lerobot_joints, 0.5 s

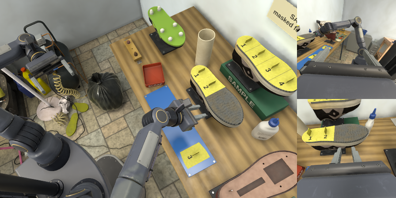R joints 29 25 45 96 89 -47 74, 624 -293 189, 76 -26 -60, -33 -95 0, 32. L joints -54 -9 -60 105 53 93 85, 318 137 347, -8 -99 -13, -99 7 11, 110. Torso joints 516. Camera 323 -452 941, 24 41 -88, 70 -70 -13
{"right_j1.pos": 29.1, "right_j2.pos": 24.9, "right_j3.pos": 45.2, "right_j4.pos": 95.7, "right_j5.pos": 88.7, "right_j6.pos": -46.6, "right_j7.pos": 74.0, "right_grip.pos": 29, "left_j1.pos": -54.4, "left_j2.pos": -9.3, "left_j3.pos": -60.0, "left_j4.pos": 105.0, "left_j5.pos": 53.3, "left_j6.pos": 93.1, "left_j7.pos": 84.9, "left_grip.pos": 100, "t1.pos": 515.6}

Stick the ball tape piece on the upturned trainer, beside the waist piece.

{"right_j1.pos": 44.5, "right_j2.pos": 15.7, "right_j3.pos": 43.3, "right_j4.pos": 118.9, "right_j5.pos": 69.0, "right_j6.pos": -32.8, "right_j7.pos": 97.4, "right_grip.pos": 29, "left_j1.pos": -54.4, "left_j2.pos": -9.2, "left_j3.pos": -60.1, "left_j4.pos": 104.9, "left_j5.pos": 53.4, "left_j6.pos": 93.2, "left_j7.pos": 84.9, "left_grip.pos": 100, "t1.pos": 515.5}
